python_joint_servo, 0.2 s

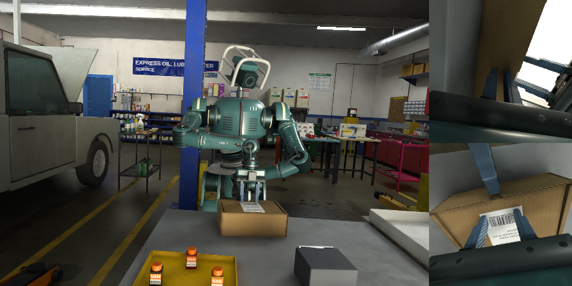R joints 74 10 -87 83 67 -85 70, 479 17 897, 13 1 -99, -7 100 0, 47. L joints 56 10 -118 102 -20 -105 27, 427 12 857, 97 6 -25, 25 2 97, 12. Torso joints 431. Base. Camera 1568 -148 1243, -99 2 -12, 1 100 5
right.servo_j([1.286, 0.182, -1.523, 1.457, 1.171, -1.491, 1.215])
right.gripper.move(0.047)
left.servo_j([0.983, 0.174, -2.060, 1.781, -0.356, -1.835, 0.464])
left.gripper.move(0.012)
torso.move(0.431)
base.move(0.000, 0.000, 0.000)

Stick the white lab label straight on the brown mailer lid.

right.servo_j([1.333, 0.183, -1.482, 1.481, 1.216, -1.552, 1.219])
right.gripper.move(0.078)
left.servo_j([0.952, 0.170, -2.062, 1.833, -0.389, -1.898, 0.438])
left.gripper.move(0.048)
